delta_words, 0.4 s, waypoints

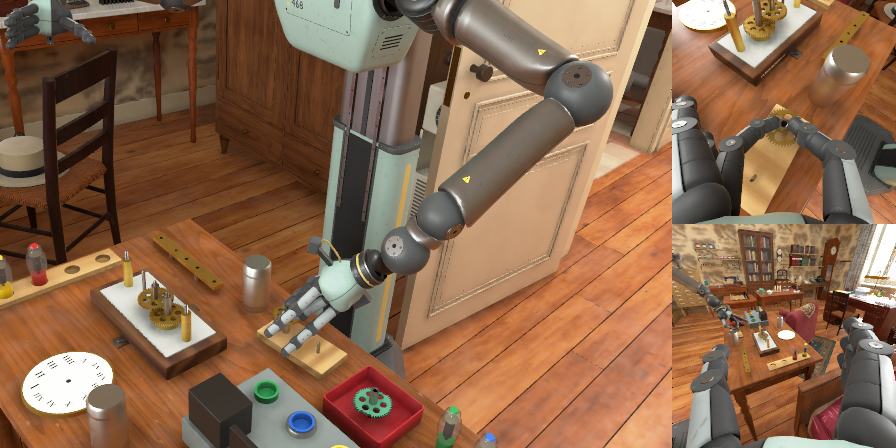R -535 434 1332, 35 7 -93, -93 -8 -35, 126, tips 0 -75 145, 23 74 147, 0 74 147, -23 74 147. L -3 718 886, -73 67 14, 19 0 98, 7, tips 0 14 145, 23 -96 135, 0 -11 146, -23 -91 138. Base. Camera 791, 5 52 85, 99 -10 0

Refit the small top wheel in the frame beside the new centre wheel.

R left 1 L up 28 cw 1 close 7t500493497i500512507m500512495r500503502 B500501500
